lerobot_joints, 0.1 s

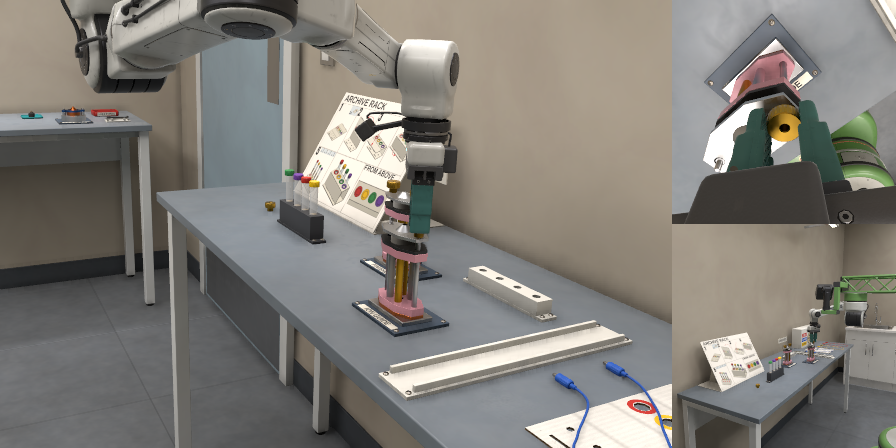R joints 83 104 -100 127 96 -73 70, 714 -214 996, 0 0 -100, -46 -89 0, 24. Torso joints 424. Base. Camera 188 -1089 1277, 39 88 -27, 92 -40 3
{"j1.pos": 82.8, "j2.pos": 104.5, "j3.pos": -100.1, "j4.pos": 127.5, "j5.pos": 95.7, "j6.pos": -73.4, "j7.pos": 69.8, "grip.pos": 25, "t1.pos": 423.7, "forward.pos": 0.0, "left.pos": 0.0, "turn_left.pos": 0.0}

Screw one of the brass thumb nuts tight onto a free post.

{"j1.pos": 82.6, "j2.pos": 105.8, "j3.pos": -100.5, "j4.pos": 127.4, "j5.pos": 96.7, "j6.pos": -72.3, "j7.pos": 96.0, "grip.pos": 0, "t1.pos": 421.7, "forward.pos": 0.0, "left.pos": 0.0, "turn_left.pos": 0.0}
